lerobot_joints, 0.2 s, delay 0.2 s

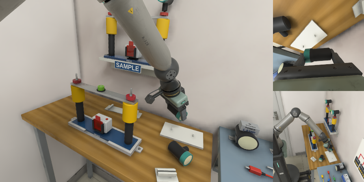R joints 90 41 -22 99 42 15 -15, -147 -626 105, -19 -48 -86, 82 -55 13, 76. Torso joints 517. Base. Camera -216 -95 394, 41 -83 -38, -88 -46 7
{"j1.pos": 89.6, "j2.pos": 41.2, "j3.pos": -21.8, "j4.pos": 98.7, "j5.pos": 42.0, "j6.pos": 14.6, "j7.pos": -14.8, "grip.pos": 69, "t1.pos": 517.3, "forward.pos": 0.0, "left.pos": 0.0, "turn_left.pos": 0.0}

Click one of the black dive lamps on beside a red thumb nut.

{"j1.pos": 81.6, "j2.pos": 39.2, "j3.pos": -34.9, "j4.pos": 97.1, "j5.pos": 40.0, "j6.pos": 33.1, "j7.pos": 3.7, "grip.pos": 60, "t1.pos": 517.4, "forward.pos": 0.0, "left.pos": 0.1, "turn_left.pos": 0.0}
